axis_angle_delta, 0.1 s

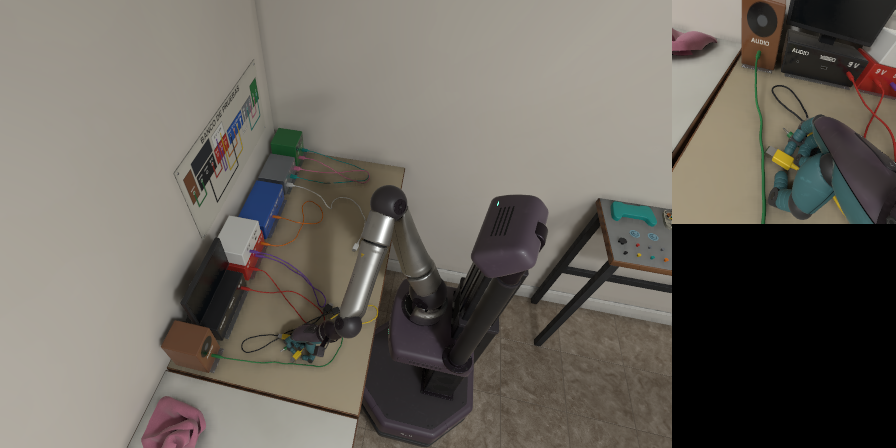R 414 257 -2, 13 36 -92, 96 -28 3, 12, tips 17 28 106, 17 66 108, 7 44 74, -10 40 66, -21 39 60. Base. Camera 192 681 1220, 15 -61 -78, -97 -23 0

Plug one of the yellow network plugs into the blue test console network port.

position: 0.0 -0.1 -0.2; rotation: 0.38 0.81 -0.45 0.5; gripper: 0.6; thumb: 0.0 0.5 0.0; index: 0.0 -0.5 0.0; middle: 0.0 -0.1 -0.1; ring: 0.0 0.0 0.0; little: -0.1 0.0 0.0
base: 0.0 0.0 0.0
